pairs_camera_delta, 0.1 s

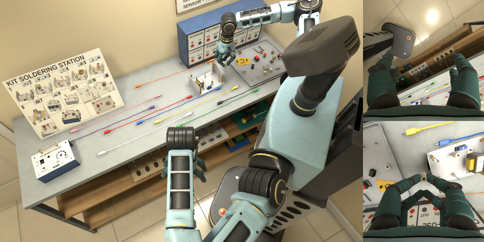R 218 -302 1207, 7 54 84, -96 26 -8, 5, tips 19 -10 130, 19 11 131, -19 5 130, -19 -5 130. L 9 167 782, 5 55 84, -99 -9 11, 112, tips 19 66 131, 19 -66 131, -19 -66 131, -19 66 131. Base. Camera 963, -5 -54 -84

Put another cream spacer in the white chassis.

R: position x=-78 y=+3 z=+4 rotation rx=-0.5 ry=-4.7 rz=-5.3 grip=-5 thumb thumb_x=+0 thumb_y=+12 thumb_z=-5 index index_x=+0 index_y=-20 index_z=-10 middle middle_x=+0 middle_y=-15 middle_z=-9 ring ring_x=+0 ring_y=+17 ring_z=-9 | L: position x=+0 y=+0 z=+0 rotation rx=+0.1 ry=+0.1 rz=-0.1 | base forward=+0 left=+0 turn_left=+0.0
